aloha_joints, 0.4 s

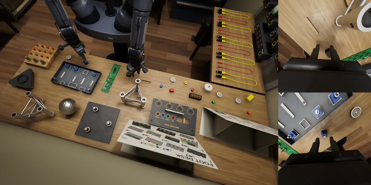R joints -32 49 -18 125 -20 15 73, 339 -102 80, -1 0 -100, -57 -82 0, 35. L joints 5 39 -18 120 -27 17 57, 368 300 67, 0 0 -100, 77 -64 0, 35. Torso joints 579. Base. Camera 839 422 858, -39 -7 -92, -25 97 3
[0.091, 0.686, -0.315, 2.091, -0.471, 0.302, 0.991, 0.32, -0.551, 0.850, -0.322, 2.186, -0.343, 0.266, 1.267, 0.32, 0.579, 0.000, 0.000, 0.000]

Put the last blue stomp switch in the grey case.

[0.091, 0.686, -0.315, 2.092, -0.471, 0.301, 0.991, 0.32, -0.518, 1.028, -0.339, 2.150, -0.345, 0.108, 1.263, 0.43, 0.579, 0.000, 0.000, 0.000]
